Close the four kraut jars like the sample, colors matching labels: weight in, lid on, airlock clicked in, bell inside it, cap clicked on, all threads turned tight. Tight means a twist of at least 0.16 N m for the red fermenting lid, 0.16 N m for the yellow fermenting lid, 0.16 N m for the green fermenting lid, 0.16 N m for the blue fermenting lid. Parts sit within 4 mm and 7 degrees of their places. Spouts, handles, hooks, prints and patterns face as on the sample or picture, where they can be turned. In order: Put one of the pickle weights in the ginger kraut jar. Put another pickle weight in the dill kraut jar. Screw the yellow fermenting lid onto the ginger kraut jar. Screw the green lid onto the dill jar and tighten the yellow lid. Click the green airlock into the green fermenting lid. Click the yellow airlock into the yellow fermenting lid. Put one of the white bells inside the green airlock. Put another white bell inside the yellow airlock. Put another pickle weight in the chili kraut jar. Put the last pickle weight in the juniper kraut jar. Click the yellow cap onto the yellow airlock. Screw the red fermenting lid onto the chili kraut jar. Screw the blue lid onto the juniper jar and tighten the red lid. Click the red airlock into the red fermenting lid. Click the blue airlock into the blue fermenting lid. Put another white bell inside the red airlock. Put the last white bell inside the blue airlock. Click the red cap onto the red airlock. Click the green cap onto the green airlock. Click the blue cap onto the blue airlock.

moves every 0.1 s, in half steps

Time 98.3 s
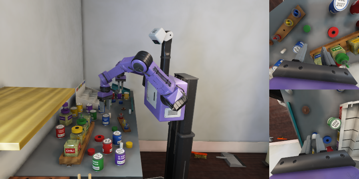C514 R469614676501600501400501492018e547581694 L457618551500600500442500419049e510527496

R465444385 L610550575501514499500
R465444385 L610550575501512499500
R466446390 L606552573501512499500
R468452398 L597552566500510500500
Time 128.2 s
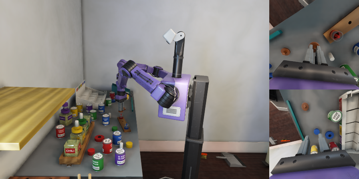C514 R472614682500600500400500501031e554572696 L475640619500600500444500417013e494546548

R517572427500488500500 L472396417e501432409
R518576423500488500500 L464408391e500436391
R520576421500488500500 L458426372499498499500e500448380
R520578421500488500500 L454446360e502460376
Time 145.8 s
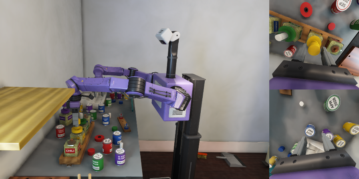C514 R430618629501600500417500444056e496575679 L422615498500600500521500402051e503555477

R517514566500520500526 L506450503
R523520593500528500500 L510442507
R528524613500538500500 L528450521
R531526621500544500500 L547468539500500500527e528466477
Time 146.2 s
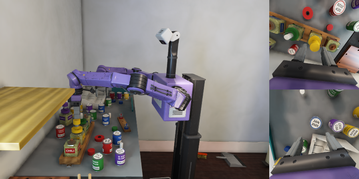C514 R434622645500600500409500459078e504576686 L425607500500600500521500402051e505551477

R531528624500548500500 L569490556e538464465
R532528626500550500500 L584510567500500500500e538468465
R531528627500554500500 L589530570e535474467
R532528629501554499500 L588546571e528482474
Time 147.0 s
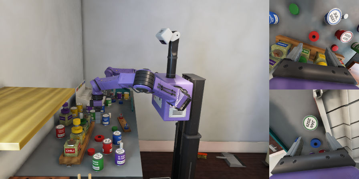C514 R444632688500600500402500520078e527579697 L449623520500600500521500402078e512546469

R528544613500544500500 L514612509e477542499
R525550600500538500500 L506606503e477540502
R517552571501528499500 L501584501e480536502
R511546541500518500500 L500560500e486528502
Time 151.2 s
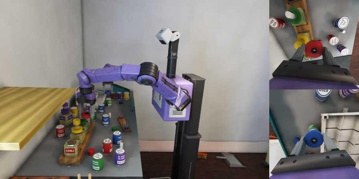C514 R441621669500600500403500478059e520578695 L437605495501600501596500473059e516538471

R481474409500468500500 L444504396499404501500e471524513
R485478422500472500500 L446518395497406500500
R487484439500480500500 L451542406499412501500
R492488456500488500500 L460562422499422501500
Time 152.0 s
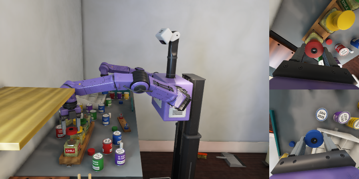C514 R438616652501600500409501459059e511575690 L424617471500600500584500555059e507549475

hold
hold
hold
hold
R500498500 L503516500
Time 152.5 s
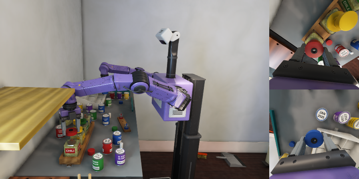C514 R438616652501600500409501459059e511576690 L424618471500600500583500556059e507549475

L503530500
L501542499
L501542499
L500538500499500501500e497514491
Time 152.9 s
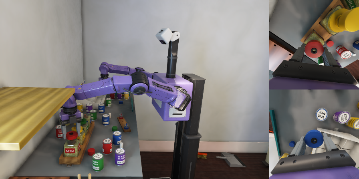C514 R438616652501600500409501459059e511575690 L424623471500600500583500556059e506551475

L501530501499504501500
L500518500499528501500
L501508499500558500500
L501504499500592500500
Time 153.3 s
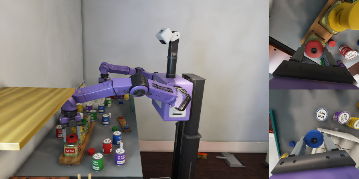C514 R438616652501600500409501459059e511575690 L424627471500600500590500544059e506553473

L501504499500618500500
L501504499500634500500e504522477
L501506499500640500500
L501506499500642500500
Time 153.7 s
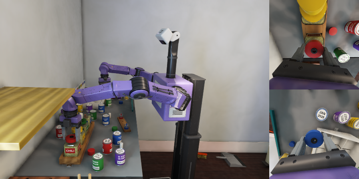C514 R438616652501600500409501459059e511576690 L424627471500600500596500473059e507556470

L503506500500642500500
L503506500499642499500e504524480
L501506499499642499500
L501506499499642499500
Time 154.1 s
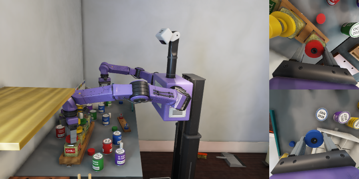C514 R438616652501600500409501459059e511575690 L424627471500600500546500411059e507559467

L501506499499642499500
L503506497500642500500e505522485
L503506497500642500500
L503506497500642500500e503524486
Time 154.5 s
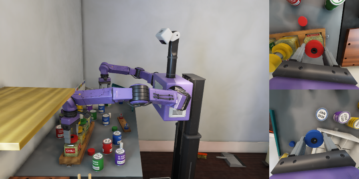C514 R438616652501600500409501459059e511575690 L424627471500600500465500406059e507562465

L503506497499642499500
L502506496499642501500e499526487
L502506496499644501500
L502506496499642501500
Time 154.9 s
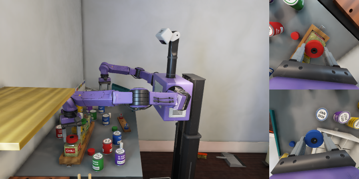C514 R438616652501600500409501459059e511575690 L424627472500600500407500463059e508566464

L502506496499642501500e499524490
L500506494499642501500
L500506494499642501500
L500506494499642501500
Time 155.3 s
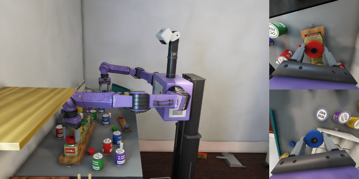C514 R438616652501600500409501459059e511575690 L424628472500600500410500544059e508569463

L500506497499642501500e503526492
L500506497499642501500
L500506497500642500500
L500506497500642500500
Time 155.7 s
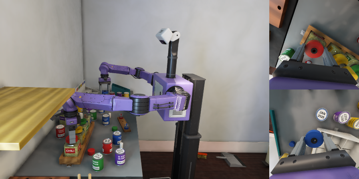C514 R438616652501600500409501459059e511575690 L424628471500600500471500596059e508573462

L500506497500640500500e502522496
L500506497500624500500
L500506497500602500510
L500506497500566500500
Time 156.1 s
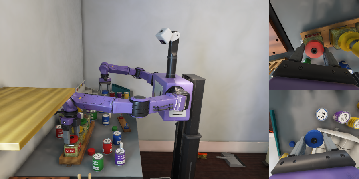C514 R438616652501600500409501459059e511575690 L424628471500600500543500590069e508576461

hold
hold
hold
hold
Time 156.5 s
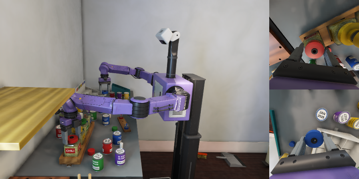C514 R438616652501600500409501459059e511575690 L424629471500600500556500583069e508576461

hold
L500498500500472500500
L500494500500442500500
L501494501500406500500e499488501
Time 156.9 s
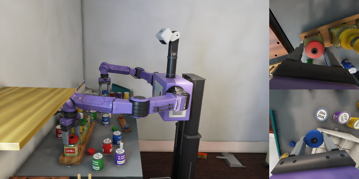C514 R438616652501600500409501459059e511575690 L424628471500600500538500592069e508575461

L500496500500382500500
L500500500500366500500
L500500500500360500500e500484503
L500500500500360500500
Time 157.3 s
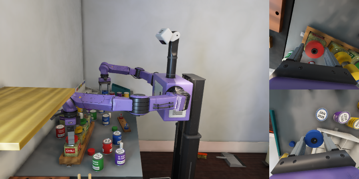C514 R438616652501600500409501459059e511576690 L424628471500600500463500593069e508572462

L500500500500360500500
L500500500500360500500e501482504
L500498500500358500500
L501500499500358500500
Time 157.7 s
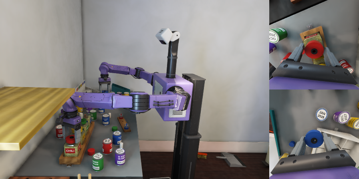C514 R438616652501600500409501459059e511575690 L424628471500600500406500535069e508569462

L500498500500362500500e501486504
L500500500500378500500
L500500500501400501483
L500500500500436500500
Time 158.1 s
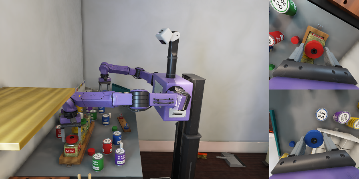C514 R438616652501600500409501459059e511576690 L424628471500600500405500468058e508567463

L501500499500468500500
hold
L500500500500502500500
L500500500500530500500
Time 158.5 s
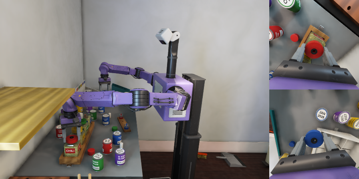C514 R438616652501600500409501459059e511576690 L424628471500600500408500461058e508566463

L500502500500562500500
L500502500500598500500
L501502499500622500500e503520492
L501502499500636500500
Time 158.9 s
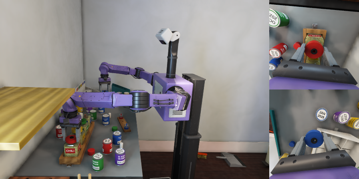C514 R438616652501600500409501459059e511575690 L424628471500600500401500517058e508568463

L501502499500640500500
L501502499500642500500e500524494
L501502499500642500500
L501502499500642500500
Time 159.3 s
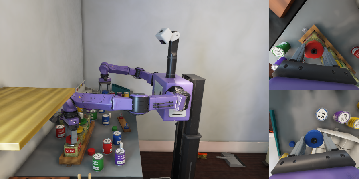C514 R438616652501600500409501459059e511575690 L424628471500600500447500585058e508572462

L501502499500640500500
L501502499500628500500e500520497
Re501506501 L501502499500614500500
L501502499500596500500
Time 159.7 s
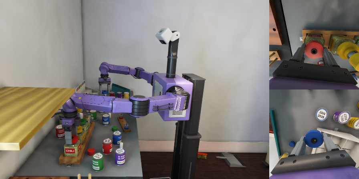C514 R438616652501600500409501459059e511575690 L424628471500600500517500599058e508575462

L501502499500582500500
L501502499500566500500
L501502499500552500500
L501502499500536500504
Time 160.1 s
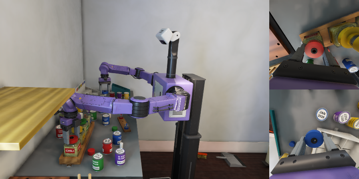C514 R438616652501600500409501459059e511576690 L424628471500600500550500587060e508576462

hold
hold
L499502499500506500500
hold
hold
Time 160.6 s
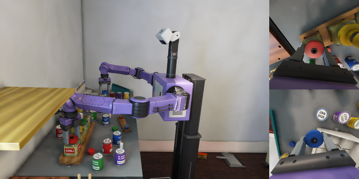C514 R438616652501600500409501459059e511576690 L424628471500600500555500584059e507576462

hold
hold
L500502500500504500511
hold
hold
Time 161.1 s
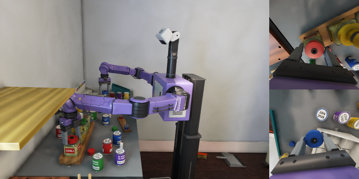C514 R438616652501600500409501459059e511576690 L424629471500600500556500583070e507576462

hold
R499500490501498501500 L500490500
R497500473501494501500 L500478500
R491500443500488500500 L501462501500496500500
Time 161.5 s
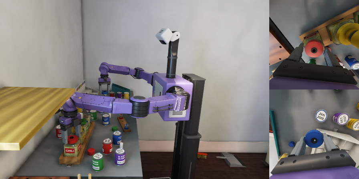C514 R437616650500600501410501457059e510576689 L424627471500600500556500583070e507576462

R485502410500482500500 L507446505500490500500
R479502380499474501500 L522444521500476500500
R477502358499466501500e423500438 L544452544500456500500e531470469
R475500346499460501500e417500422 L567470566500436500500e541474456
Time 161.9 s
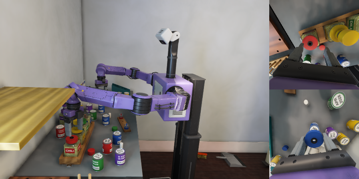C514 R433617629500600500418501443059e500575682 L428618476500600500541500591070e510571459

R475500341500456500500e416500409 L579484579500420500500e544476456
R475500341499454501500 L583494584501412499500
R473502342499454501500 L583498584501408499500
R473502342499454501500 L582502582501406499500
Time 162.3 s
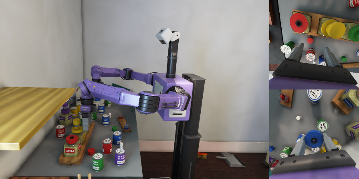C514 R429617602500600501436501423059e486574666 L442617489499600499491501600070e517566453

R473502342499454501500 L581502581501406499500
R473502339499454501500 L582502582501406499500e523464492
R473500339499456501500 L583500584501406499500e519466496
R473500345499460501500 L585500585501410499500
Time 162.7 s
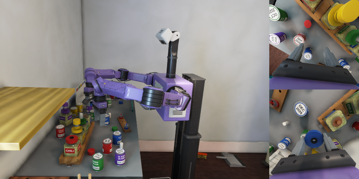C514 R424617575501600501458501409059e477572643 L456617503499600499440500580070e521560451

R476500356499464501500 L583500584501416499500
R479500380499472501500 L574500573501432499500
R485500410499480501500 L557500559501450499500
R489500444 L538500538501470499500
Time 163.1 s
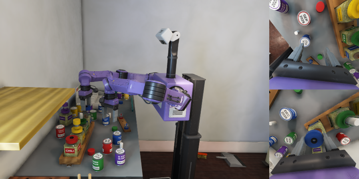C514 R421618556501600501473501404059e475571620 L468617515499600499415500552070e523553452

R493500471 L519500521501484499500
R496500490499498501500 L508500509
hold
hold
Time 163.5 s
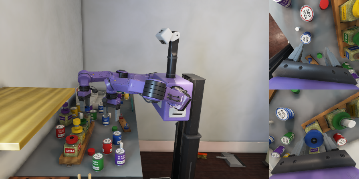C514 R420618553500600500474500403059e476571616 L469617517500600500412500548070e523552453

hold
R497514503
R496530504
R496542504
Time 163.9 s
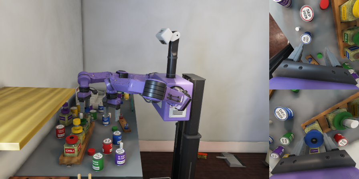C514 R420620554500600500474500403059e476572616 L469617516500600500413500548070e523552453

R499542501
R500538500
R500530500500504500500e499524501
R500520500500528500500
